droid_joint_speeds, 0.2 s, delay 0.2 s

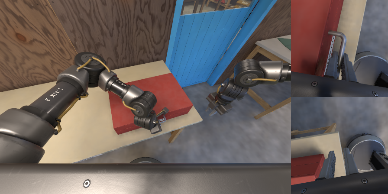R joints 101 54 -123 120 -66 -6 42, 420 -370 127, 0 0 -100, -93 -36 0, 20. L joints 82 -4 -114 116 -59 -42 128, 371 -73 82, 28 -36 -89, -94 -30 -18, 10. Torso joints 796. Base. Head 0 54. Camera 123 0 682, 59 0 -81, 0 -100 0

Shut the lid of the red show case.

[0.00, 0.00, 0.00, 0.01, 0.00, 0.00, 0.01, 0.82, -0.01, 0.04, 0.01, 0.01, 0.04, 0.02, -0.05, 0.77, 0.000, 0.000, 0.000, 0.00, 0.00, 0.00]
